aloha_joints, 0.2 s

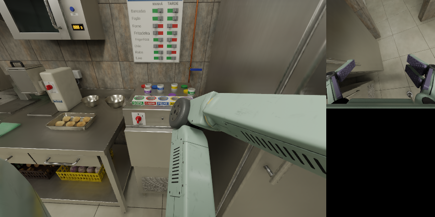R joints -31 107 25 138 67 103 -43, 428 -208 112, 45 -46 -77, -89 -32 -32, 120. Torso joints 618. Base. Camera 231 51 343, 71 49 -50, 56 -83 0
[-0.538, 1.866, 0.443, 2.410, 1.171, 1.802, -0.744, 1.00, 0.618, 0.000, 0.000, 0.000]

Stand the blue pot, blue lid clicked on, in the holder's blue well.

[-0.538, 1.866, 0.443, 2.410, 1.171, 1.802, -0.744, 0.98, 0.618, 0.000, 0.000, 0.000]
